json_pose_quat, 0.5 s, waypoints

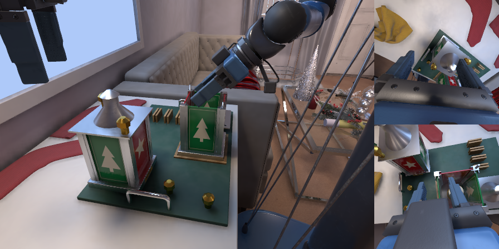R 382 -71 979, 69 -16 -71, -23 -97 0, 52. L 630 73 1097, 3 -2 -100, 18 -98 3, 94. Base. Camera 439 402 1179, -5 -86 -51, -100 6 0
{"right": {"position": [0.382, -0.071, 0.979], "rotation": [0.044, 0.918, -0.107, 0.379], "gripper": 0.052}, "left": {"position": [0.630, 0.073, 1.097], "rotation": [0.013, 0.996, 0.089, 0.016], "gripper": 0.094}, "base": [0.000, 0.000, 0.000]}

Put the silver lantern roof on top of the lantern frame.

{"right": {"position": [0.430, -0.100, 1.045], "rotation": [-0.023, 0.926, 0.065, 0.372], "gripper": 0.064}}
